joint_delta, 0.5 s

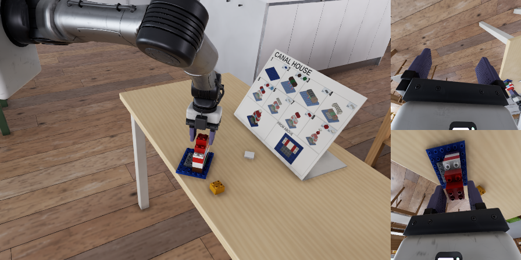R joints 72 129 -115 120 79 -51 3, 75 -605 110, 0 0 -100, -19 -98 0, 46. L joints 82 41 -74 106 85 -97 -113, 521 177 300, 7 -6 -100, 7 -100 7, 94. Torso joints 382. Base. Camera -675 -606 640, 83 3 -56, 6 -100 5

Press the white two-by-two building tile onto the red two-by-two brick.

R482540608521502440498500 L500500500499499501499500
